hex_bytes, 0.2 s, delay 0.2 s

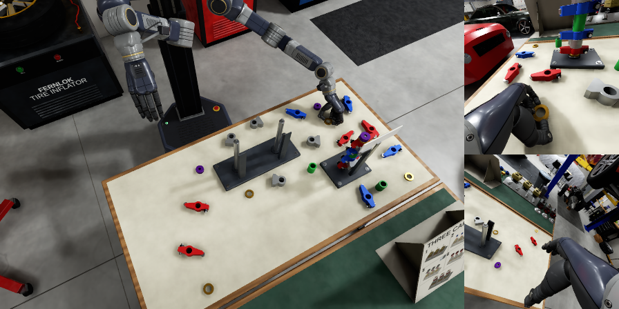R -251 685 581, 0 100 0, 34 0 -94, 96, tips 15 -12 123, 21 106 124, 4 106 125, -13 107 122, -28 104 102. L 420 1098 788, -25 89 -38, -84 0 54, 19, tips 17 -22 106, 17 -69 107, 6 -44 71, -10 -40 63, -21 -39 57. Base. Camera 1094, -2 87 50, 100 2 0

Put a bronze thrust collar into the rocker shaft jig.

80080080080080080000080080080080080080080080080080080080080080080086180975A800800800D4A8008008007F77EB8038007FF7E78017F37F57F97F67EC800800800
